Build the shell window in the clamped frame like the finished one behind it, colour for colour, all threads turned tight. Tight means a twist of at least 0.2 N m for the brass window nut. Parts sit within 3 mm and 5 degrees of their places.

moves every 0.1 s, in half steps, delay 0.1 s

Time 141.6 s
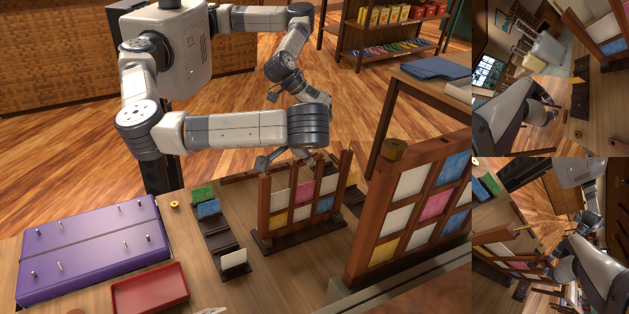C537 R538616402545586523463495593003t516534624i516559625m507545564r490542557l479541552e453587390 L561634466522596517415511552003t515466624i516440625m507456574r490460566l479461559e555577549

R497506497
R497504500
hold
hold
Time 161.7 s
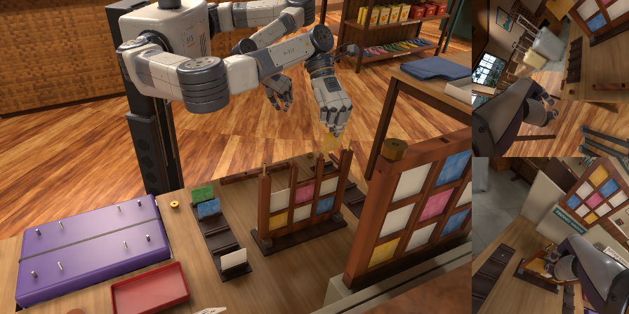C537 R558608423503600492530492405000t515541624i517553626m506544564r491541557l479540552e480566404 L536634497522596517415511552003t515466624i516440625m507456574r490460566l479461559e558572563

R480422438494504500500m500501498r499501499l500501499e457436489
R489450448
R501478462
R509500471r500502499l500501499
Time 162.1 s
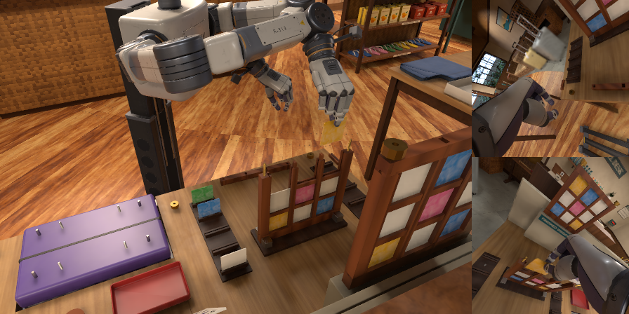C537 R555597413502599490528490405000t515541624i517553626m506545563r490541556l478541551e474558402 L536634497522596517415511552003t515466624i516440625m507456574r490460566l479461559e558572563

R511508481
hold
hold
hold
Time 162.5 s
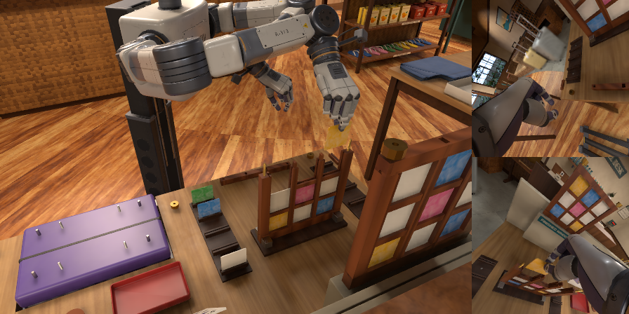C537 R557598410502599490528489405000t515541624i517553626m506545563r490543556l478542550e474559402 L536634497522596517415511552003t515466624i516440625m507456574r490460566l479461559e558572563

hold
hold
R500500500498502499500
R500500500498506496500
R499502502497506495500
